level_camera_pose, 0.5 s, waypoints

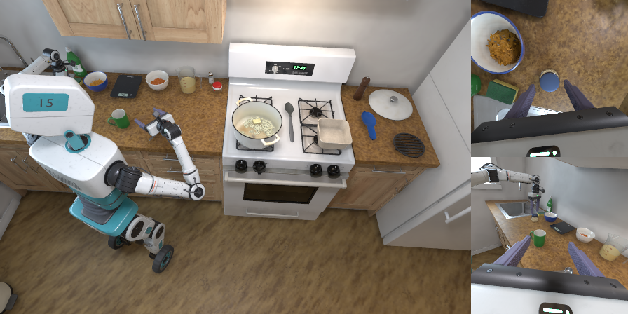R -430 1052 947, -66 35 67, 71 0 70, 100. L -974 1204 1278, 0 100 0, 33 0 -94, 76. Base. Camera 2216, 2 83 56, 100 -2 0
R393763487434535567571500570100 L257801569500600500533500406076 B500500500

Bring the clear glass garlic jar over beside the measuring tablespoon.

L257809569500600500533500406076
